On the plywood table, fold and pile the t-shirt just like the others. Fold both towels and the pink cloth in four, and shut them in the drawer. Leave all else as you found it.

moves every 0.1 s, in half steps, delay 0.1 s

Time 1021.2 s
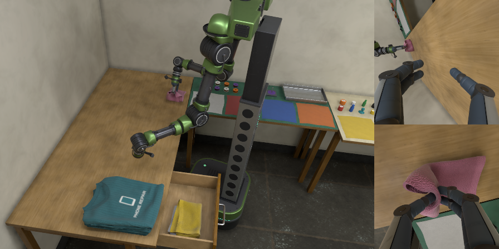C541 R490823708494599512525490596000t500492643i512509645m488510645e573758676 L454814552515556582460579454052t500535645i512466647m488467646e526756558

hold
hold
hold
R500500500
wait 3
R503500504498500502500
R504500509495500503500
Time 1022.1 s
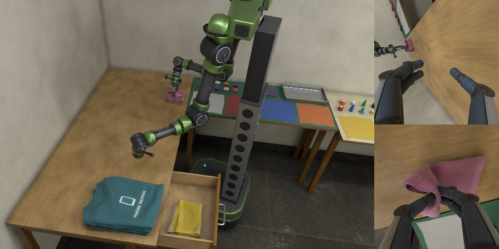C541 R490823708494599512525490596000t500492643i512509645m488510645e573758676 L454814552515556582460579454052t500535645i512466647m488467646e526756558

R505500515493500504500
R506498521491500504500
R507500523489500504500
R508500527487502507500
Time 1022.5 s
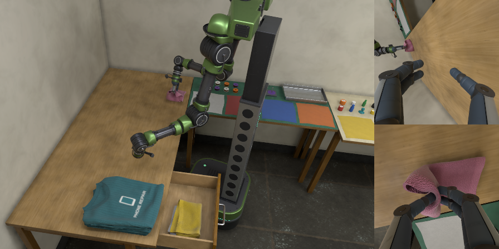C541 R491823710492599507526495597000t500492643i512509644m488510645e572757677 L454814552515556582460579454052t500535645i512466647m488467646e526756558

R508502529487500507500
R508502531487502507500
R509504533485500507500
R509506533485500505500
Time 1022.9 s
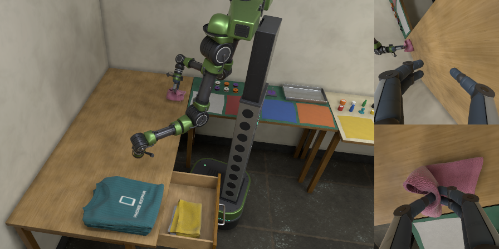C541 R491823715488599500526503596000t500492643i512509644m488510645e570757680 L454814552515556582460579454052t500535645i512466647m488467646e526756558

R507510535483500506500
R507510535483500507500
R509514533483502507500
R509514533485502507500
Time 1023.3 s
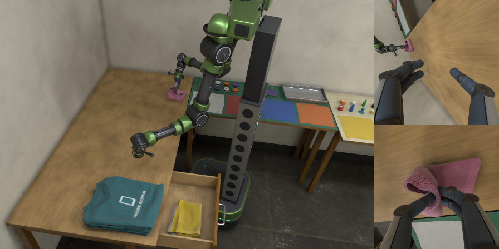C541 R492825720485599491526512596000t500492643i512509644m488510645e568756683 L454814552515556582460579454052t500535645i512466647m488467646e526756558

R508516531485500507500
R509518533487500507500
R506520529487500507500
R508520527489500504500m500486494
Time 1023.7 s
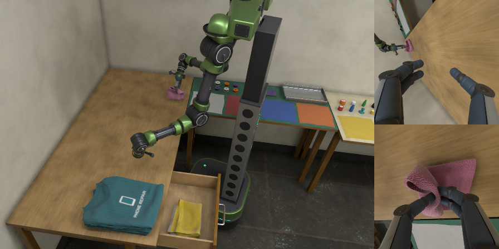C541 R493828725481597483526522594000t500492643i512508644m488510645e564754690 L454814552515556582460579454052t500535645i512466647m488467646e526756558

R506520521489500504500
R506518517
R504516511495502503500
R504514509496502503500
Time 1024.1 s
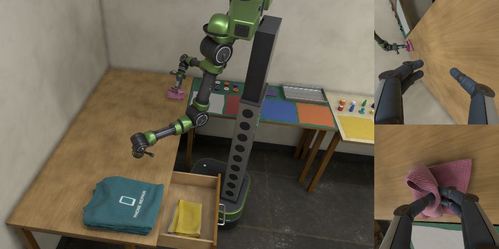C541 R494832728479595478525527593000t500492643i512508644m488510645e562752695 L454814552515556582460579454052t500535645i512466647m488467646e526756558

R503510505
R502506502498500500500
hold
hold
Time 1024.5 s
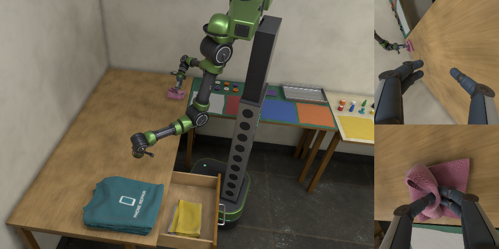C541 R494833729478595476526529592000t500492643i512508644m488510645e561752697 L454814552515556582460579454052t500535645i512466647m488467646e526756558

hold
R503496504506500499500t500515492i500488495m500488495
R506494509509500496500t500513494i500490496m500490496
R506494509513502495500t500509497i500494498m500493498
R504496509515502495500t500498500i500502500m500501500
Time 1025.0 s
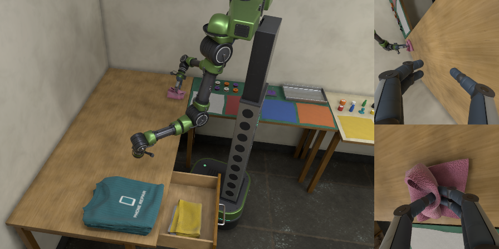C541 R494833730480596479526526593000t500492643i512509645m488510645e562752695 L454814552515556582460579454052t500535645i512466647m488467646e526756558

R504498507515502493500t500490502i500508501m500507501
R504500507515502493500t500490502i500507501m500506501
R504500507515502493500t500486502i500510501m500509501
R506500507517502494500t500493501i500506501m500506501
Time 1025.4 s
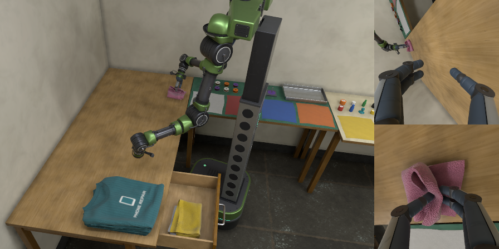C541 R495832731483598488528517595015t500483645i512515646m488516646e563753693 L454814552515556582460579454052t500535645i512466647m488467646e526756558

R506498507517502494500t500494501i500506501m500507501
R505498505517502494500t500497500i500505500m500505500
R504498507515502493500t500495500i500506500m500505500
R504498507515502493500t500497500i500504500
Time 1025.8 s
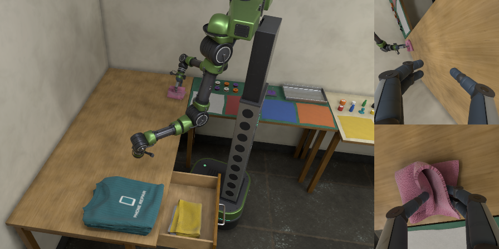C541 R495833733486599496529508595029t500476646i512522647m488522647e564754690 L454814552515556582460579454052t500535645i512466647m488467646e526756558

R504498507515502493500t500495500i500505500m500505500
R503498505515502495500
R505496505517502494500t500494500i500505500m500506500
R505496505517502494500t500497500m500504500
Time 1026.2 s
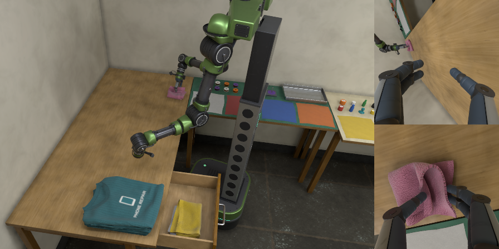C541 R496832734490599505530498595040t500471646i512528646m488528647e565755688 L454814552515556582460579454052t500535645i512466647m488467646e526756558

R506494507517502493500t500495500i500506500m500506500
R504496507515502493500i500504500m500504500
R504496507515502493500t500494500i500506500m500506500
R503496505515502495500t500496500i500504500m500503500
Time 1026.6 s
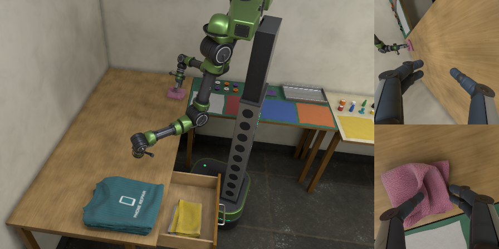C541 R496832735494599515531488594051t500465646i512534646m488534647e566755686 L454814552515556582460579454052t500535645i512466647m488467646e526756558

R503494505515502495500t500494500i500506500m500506500
R503494505515502495500t500496500i500504500m500504500
R505494505517502493500t500493500i500506500m500506500
R505494505515502493500t500493500
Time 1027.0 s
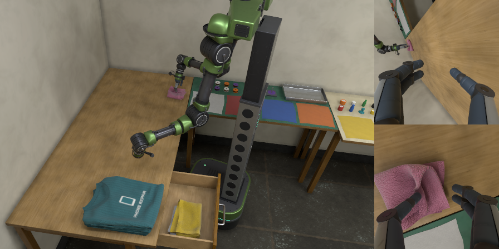C541 R497831736498597523532479592063t500459646i512539647m488539647e567756684 L454814552515556582460579454052t500535645i512466647m488467646e526756558

R503496504511502496500
hold
hold
hold
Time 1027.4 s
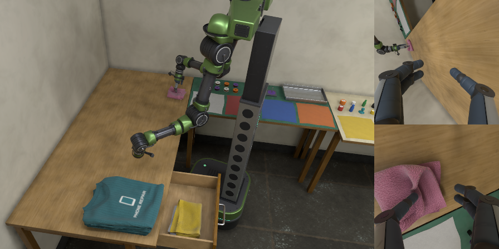C541 R497830737500596529532473591071t500454646i512543646m488543647e568756683 L454814552515556582460579454052t500535645i512466647m488467646e526756558

R503498504
R504496509
R505494515t500500499
R504494520
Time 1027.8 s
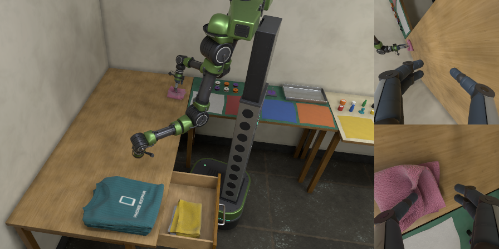C541 R497830738500596529532473591072t500453645i512543646m488543647e568756683 L454814552515556582460579454052t500535645i512466647m488467646e526756558

R504496522t500502500
R505496525
R506496527
R506496529t500501500
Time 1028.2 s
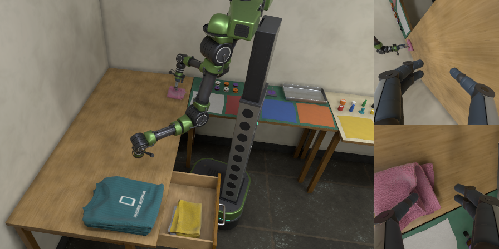C541 R498829742500596529532473591070t500455645i512543646m488543647e566756685 L454814552515556582460579454052t500535645i512466647m488467646e526756558

R504498532
R505498534
R505498534
R505496534
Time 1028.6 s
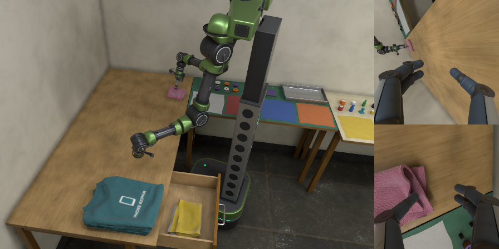C541 R498829747500596529532473591070t500456645i512543646m488543647e565755688 L454814552515556582460579454052t500535645i512466647m488467646e526756558

R504492530
R504490522
R505484513
R504478507
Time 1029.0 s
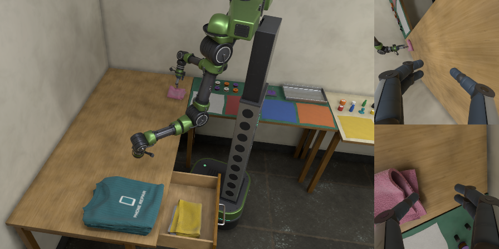C541 R499828751500596529532473591070t500456645i512543646m488543647e563754690 L454814552515556582460579454052t500535645i512466647m488467646e526756558

R503474505
R503472504
R503470504
R502468502
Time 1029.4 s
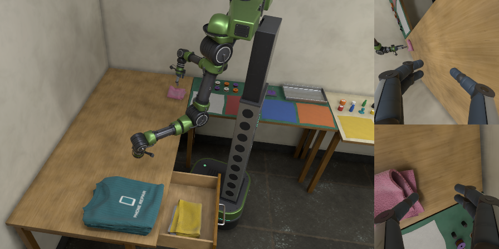C541 R499824752500596529532472591070t500456645i512543646m488543647e564754690 L454814552515556582460579454052t500535645i512466647m488467646e526756558

R500470502
R500474500
R502482500
R502490500
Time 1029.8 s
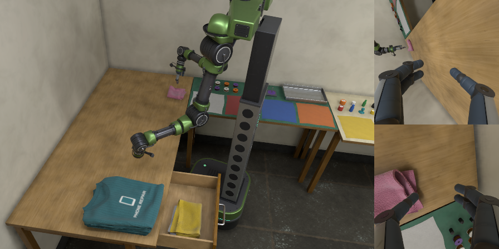C541 R499819752500596529532472591070t500456645i512543646m488543647e564754690 L454814552515556582460579454052t500535645i512466647m488467646e526756558

hold
hold
R496498493496498501500
R491498486492498502500
R485500478488498502500
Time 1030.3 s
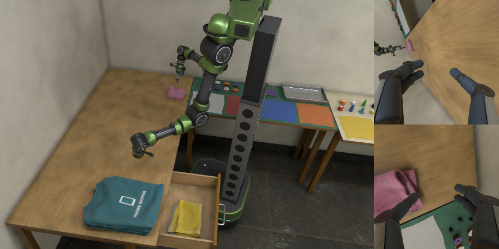C541 R498819751500596527531474591070t500456645i512543646m488543647e564754690 L454814552515556582460579454052t500535645i512466647m488467646e526756558

R481500475484500503500
R478500474480500504500
R476500472479498506500
R476502470477498507500
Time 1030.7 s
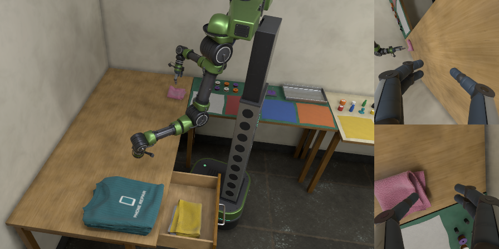C541 R495819747498598518532484593070t500456645i512543646m488543647e561753692 L454814552515556582460579454052t500535645i512466647m488467646e526756558

R475504468477498507500
R474504471475498507500
R476506470473498508500
R474508475473498508500
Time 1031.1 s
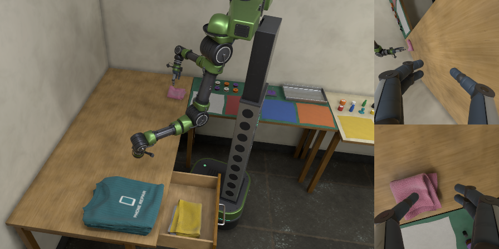C541 R490820742494600505531497595070t500456645i512543646m488543647e559752695 L454814552515556582460579454052t500535645i512466647m488467646e526756558

R475510477473498508500
R478512480473498508500
R478512484473498508500
R481516487476498505500
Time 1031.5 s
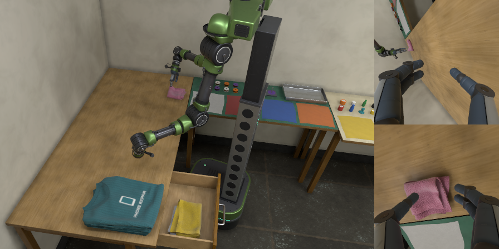C541 R486822738490599489529513595070t500456645i512543646m488543647e554749700 L454814552515556582460579454052t500535645i512466647m488467646e526756558

R482522489480498504500
R484532491
R486540493
R491544496
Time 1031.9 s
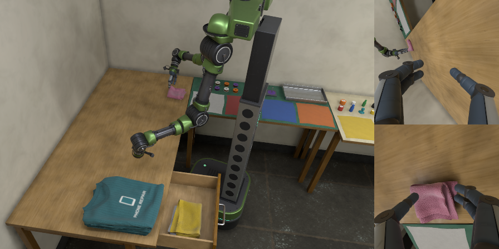C541 R483827736489597481528522593070t500456645i512543646m488543647e549745705 L454814552515556582460579454052t500535645i512466647m488467646e526756558

R495542497
R500536498
R502530500
R502518500
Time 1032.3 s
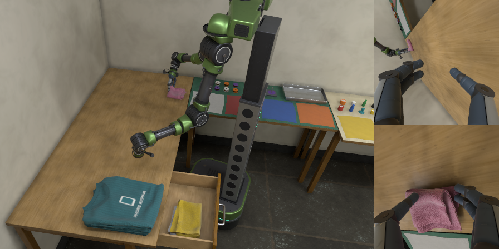C541 R482834736489597481528522593070t500456645i512543646m488543647e546742709 L454814552515556582460579454052t500535645i512466647m488467646e526756558

hold
R502502500
hold
Rm500501500
hold
R502500500498500502500t500503500i500498500m500498500
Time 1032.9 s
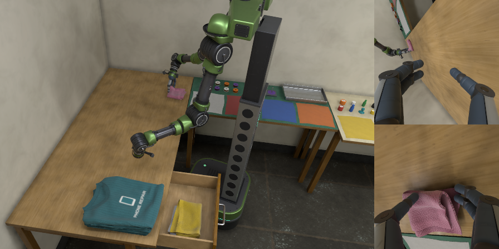C541 R482835736489598481528521593070t500456645i512543646m488542647e545741710 L454814552515556582460579454052t500535645i512466647m488467646e526756558

R504500501499500504500t500508500i500494500m500494500
R505500503497500507500t500515498i500489499m500489499
R505500505498500509500t500521496i500483498m500483498
R505498505498500509500t500517497i500485498m500485498
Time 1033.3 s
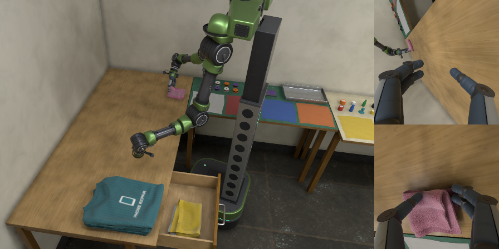C541 R482835737486597480528523593044t500470644i512532646m488532646e546741710 L454814552515556582460579454052t500535645i512466647m488467646e526756558

R505498505498500509500t500509499m500490499
R505498505498500509500t500502501i500497500m500497500
R505498505498500509500t500494502i500504501m500504501
R506498507498500509500t500489503i500508502m500508502
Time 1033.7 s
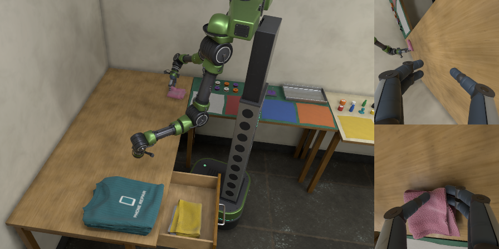C541 R482835738482596479527526593030t500477643i512524645m488524645e547741711 L454814552515556582460579454052t500535645i512466647m488467646e526756558

R505498505498500509500t500488502i500509502m500509502
R505498505498500509500t500494501i500504501m500505501
R505500505496498509500
R506500507496498509500t500503500i500498500m500499500
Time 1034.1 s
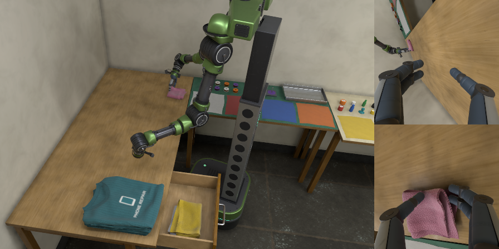C541 R483835739477595477525528593046t500467645i512532647m488529646e547741712 L454814552515556582460579454052t500535645i512466647m488467646e526756558

R504500507496498509500t500508499i500494499m500495500
R505500505t500512497i500491498m500492499
R502498502497500505500t500510498i500491499m500493499
Rt500505499i500495499
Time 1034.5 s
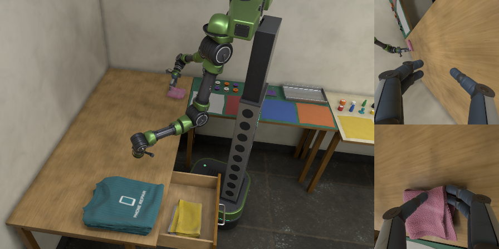C541 R483835740474593475523531592028t500478643i512524645m488522645e547739715 L454814552515556582460579454052t500535645i512466647m488467646e526756558

Rt500501501i500498500m500498500
Rm500499501
Rt500499501i500500501m500500501
Rt500499501
Rt500499501
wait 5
R502492498502500500500
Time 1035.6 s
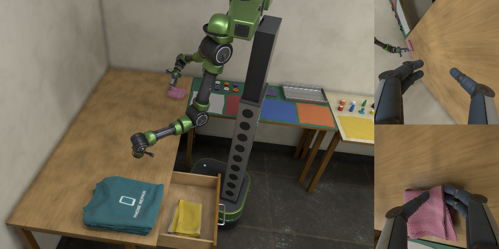C541 R483835740473593475523532592027t500477645i512522646m488521646e546738715 L454814552515556582460579454052t500535645i512466647m488467646e526756558

R504484497504500499500t500499500
R502476498507500496500
R502470498509500496500
R502468498511502494500t500498500i500502500m500502500
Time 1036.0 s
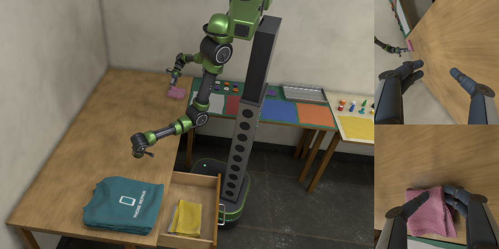C541 R483832740474594478524529593028t500476645i512522646m488521646e550743710 L454814552515556582460579454052t500535645i512466647m488467646e526756558

R503468495511502494500t500497500i500504500m500504500
R504468489513502493500t500493500i500508500m500509500
R505468483514502491500t500496500i500504500m500506500
R507466474516502491500t500494500i500506500m500506500
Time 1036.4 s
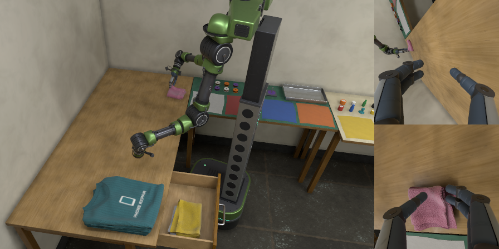C541 R483827739478596485526521594040t500471645i512528646m488528646e554748703 L454814552515556582460579454052t500535645i512466647m488467646e526756558

R510466467518502490500m500505500
R512470461518504490500
R512474457518504490500t500498500i500503500
R512482457518504490500t500498500
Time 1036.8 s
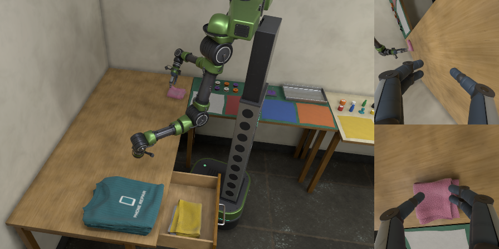C541 R485822733484599495528510595048t500467645i512532646m488532646e560752693 L454814552515556582460579454052t500535645i512466647m488467646e526756558

R512488457518502490500t500498500m500502500
R512494457518502490500
R512498457516502491500t500498500i500502500
R512500457516502491500
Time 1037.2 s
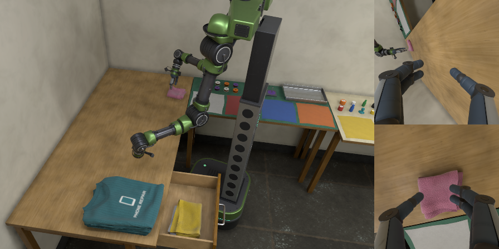C541 R487821726489599505530498595051t500465645i512533646m488534646e564755685 L454814552515556582460579454052t500535645i512466647m488467646e526756558

R514502458516502491500m500502500
R512504461516502491500
R512504461514502491500t500499500i500501500
R511504463513502491500
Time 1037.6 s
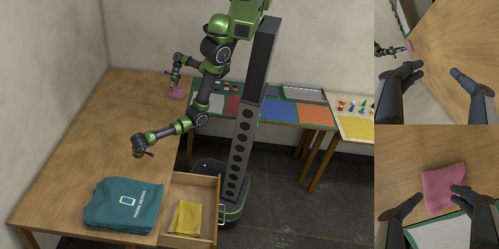C541 R489822720495599515530488594053t500464645i512535646m488535646e568757680 L454814552515556582460579454052t500535645i512466647m488467646e526756558

R511506465511502494500t500499500i500501500
R509506472511502494500
R509506474509502496500
hold
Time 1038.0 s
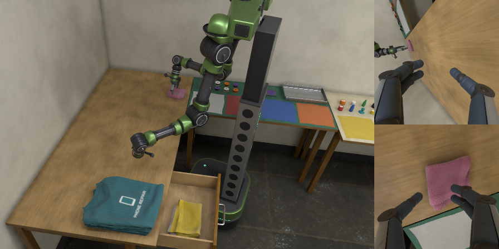C541 R490823715499598521531480593055t500463645i512535646m488535646e571757677 L454814552515556582460579454052t500535645i512466647m488467646e526756558

hold
R504500497
hold
hold
hold
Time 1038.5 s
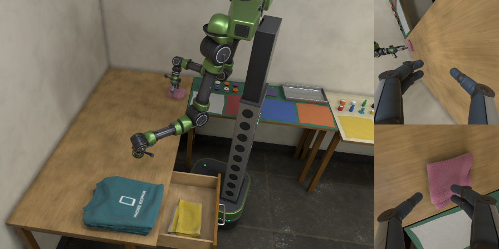C541 R490823714499598522531479593055t500463645i512535646m488535646e572757676 L454814552515556582460579454052t500535645i512466647m488467646e526756558

R502504500500500498500
R502510500
R502516500498500498500
R502520500498502498500
R502522502498502498500
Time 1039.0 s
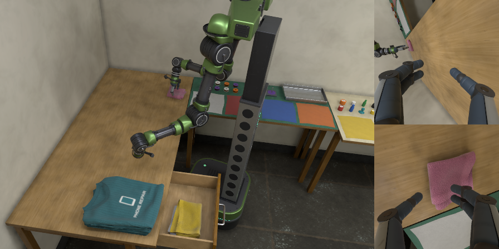C541 R490825714501598521531480593055t500463645i512535646m488535646e571757677 L454814552515556582460579454052t500535645i512466647m488467646e526756558

R502526502498502498500
R502528502498502498500
R504530499498502498500
R502530500498500498500
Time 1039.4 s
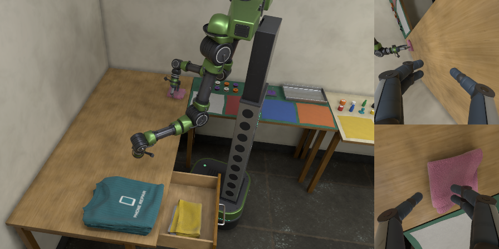C541 R491830714502598520532480593055t500463645i512535646m488535646e570757677 L454814552515556582460579454052t500535645i512466647m488467646e526756558

R502530500498500498500
R502528500
R502524500
R502520500
